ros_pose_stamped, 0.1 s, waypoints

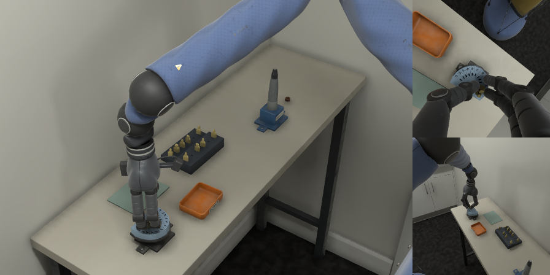R 677 201 87, -11 1 -99, -71 70 8, 7, tips 0 -15 176, 15 13 177, -15 16 178. Base. Camera -181 795 1126, 59 -52 -62, -67 -75 0
pose: {position: {x: 0.6772, y: 0.2010, z: 0.0866}, orientation: {x: 0.386, y: -0.921, z: -0.024, w: 0.048}}
gripper: {position: 0.0069}
thumb: {thumb_x: 0.0000, thumb_y: -0.0149, thumb_z: 0.1760}
index: {index_x: 0.0152, index_y: 0.0129, index_z: 0.1767}
middle: {middle_x: -0.0152, middle_y: 0.0161, middle_z: 0.1780}
base: {forward: 0.0000, left: 0.0000, turn_left: 0.000}

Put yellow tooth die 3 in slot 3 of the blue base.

pose: {position: {x: 0.6767, y: 0.2016, z: 0.0846}, orientation: {x: 0.380, y: -0.923, z: -0.021, w: 0.048}}
gripper: {position: 0.0000}
thumb: {thumb_x: 0.0000, thumb_y: -0.0119, thumb_z: 0.1754}
index: {index_x: 0.0152, index_y: 0.0134, index_z: 0.1771}
middle: {middle_x: -0.0152, middle_y: 0.0122, middle_z: 0.1769}
base: {forward: -0.0004, left: 0.0004, turn_left: 0.000}
